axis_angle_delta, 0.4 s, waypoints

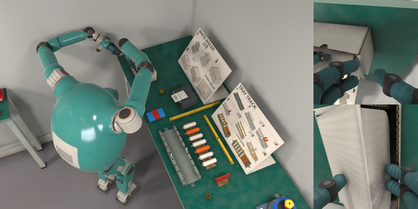R 554 129 120, 36 -11 -93, -77 53 -36, 49, tips 0 -33 145, 12 32 146, -12 33 147. L 545 291 144, 40 -60 -69, 65 72 -25, 18, tips 0 19 145, 12 -17 146, -12 -17 147. Base. Camera -516 -834 1614, 47 36 -81, 58 -81 -2

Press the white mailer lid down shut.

right position: -2.2 1.6 -2.0; rotation: 0.63 0.78 0.01 1.7; gripper: 5.7; thumb: 0.0 -0.4 -0.1; index: 0.0 0.6 0.0; middle: 0.0 0.6 0.0
left position: 0.0 0.0 -0.1; rotation: -0.65 0.75 0.11 0.1; gripper: 1.8; thumb: 0.0 0.0 0.0; index: 0.0 0.0 0.0; middle: 0.0 0.0 0.0
base: 0.0 0.0 0.0
